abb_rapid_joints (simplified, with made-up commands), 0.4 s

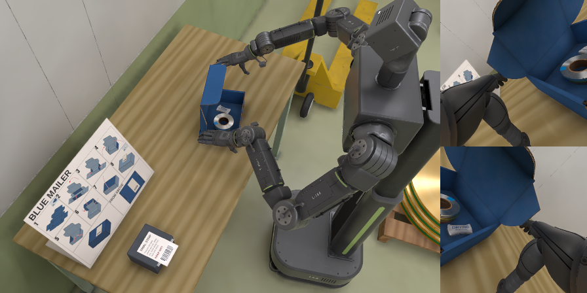R joints 25 66 -45 94 58 -26 11, 544 -357 108, 21 6 -98, 94 28 22, 81, tips 13 -31 89, 19 110 89, 3 111 91, -10 111 88, -26 104 71. L joints 30 21 -56 104 0 -69 52, 525 20 107, 21 -4 -98, -96 18 -21, 81, tips 13 31 89, 18 -110 89, 3 -110 91, -11 -111 88, -26 -105 70. Torso joints 809. Base. Camera 361 818 1328, 11 -54 -83, -98 -20 1
T_ROB_R: MoveAbsJ [25.5,66.1,-45.5,93.9,58.2,-25.6,10.7], v10, fine, tool0;
T_ROB_R: g_MoveTo 80.6;
T_ROB_R: Set_thumb [12.8,-31.3,88.8];
T_ROB_R: Set_index [18.9,110.4,89.4];
T_ROB_R: Set_middle [2.9,111.0,90.5];
T_ROB_R: Set_ring [-10.4,111.0,87.7];
T_ROB_R: Set_little [-25.8,104.4,70.8];
T_ROB_L: MoveAbsJ [30.1,21.1,-56.2,103.6,0.0,-69.1,51.5], v10, fine, tool0;
T_ROB_L: g_MoveTo 80.6;
T_ROB_L: Set_thumb [12.8,31.0,88.7];
T_ROB_L: Set_index [18.4,-109.8,89.2];
T_ROB_L: Set_middle [2.8,-110.3,91.2];
T_ROB_L: Set_ring [-10.7,-111.3,87.7];
T_ROB_L: Set_little [-25.8,-104.7,70.5];
Set_torso [808.6];
Set_base [0.0,0.0,0.0];

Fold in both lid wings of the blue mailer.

T_ROB_R: MoveAbsJ [22.2,67.8,-44.8,100.1,52.5,-26.0,15.7], v80, fine, tool0;
T_ROB_R: Set_thumb [12.2,-31.6,88.7];
T_ROB_R: Set_index [22.5,110.5,89.5];
T_ROB_R: Set_middle [3.8,110.9,89.9];
T_ROB_R: Set_ring [-10.4,110.6,88.2];
T_ROB_R: Set_little [-26.1,105.2,69.5];
T_ROB_L: MoveAbsJ [29.5,18.9,-58.4,104.7,-1.4,-70.1,50.9], v80, fine, tool0;
T_ROB_L: Set_thumb [12.8,30.8,89.4];
T_ROB_L: Set_index [21.0,-110.3,89.7];
T_ROB_L: Set_middle [2.9,-110.5,91.1];
T_ROB_L: Set_ring [-10.6,-111.3,87.6];
T_ROB_L: Set_little [-26.1,-105.3,69.2];
